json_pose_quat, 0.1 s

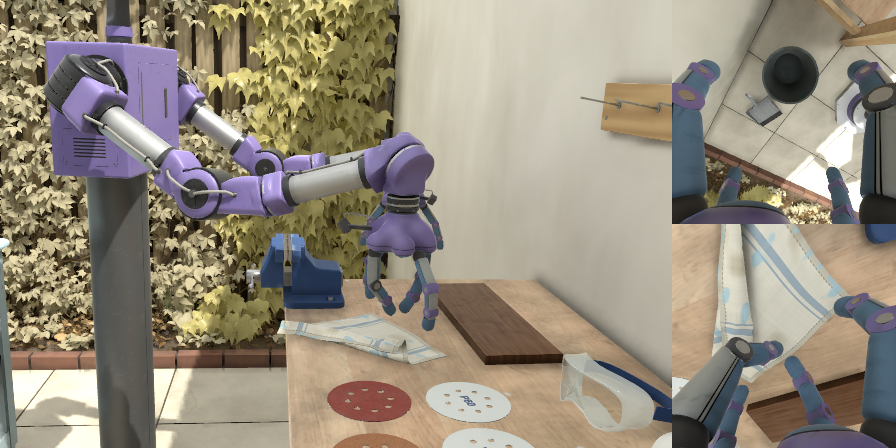R 728 -425 940, 0 0 -100, 81 58 0, 10, tips 0 -15 179, 92 0 179, 0 15 179, -92 0 179. L 736 258 892, 0 0 -100, 0 -100 0, 195, tips 0 110 179, 110 0 179, 0 -110 179, -110 0 179. Camera 717 -1598 1354, -9 97 -22, 99 10 3
{"right": {"position": [0.728, -0.425, 0.940], "rotation": [0.001, 0.457, 0.889, 0.000], "gripper": 0.010, "thumb": [0.000, -0.015, 0.179], "index": [0.092, 0.000, 0.179], "middle": [0.000, 0.015, 0.179], "ring": [-0.092, 0.000, 0.179]}, "left": {"position": [0.736, 0.258, 0.892], "rotation": [0.001, -1.000, 0.000, -0.001], "gripper": 0.195, "thumb": [0.000, 0.110, 0.179], "index": [0.110, 0.000, 0.179], "middle": [0.000, -0.110, 0.179], "ring": [-0.110, 0.000, 0.179]}}

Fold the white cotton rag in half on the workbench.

{"right": {"position": [0.729, -0.425, 0.919], "rotation": [0.001, 0.457, 0.889, 0.001], "index": [0.093, 0.000, 0.178], "ring": [-0.092, 0.000, 0.178]}, "left": {"position": [0.737, 0.258, 0.892]}}
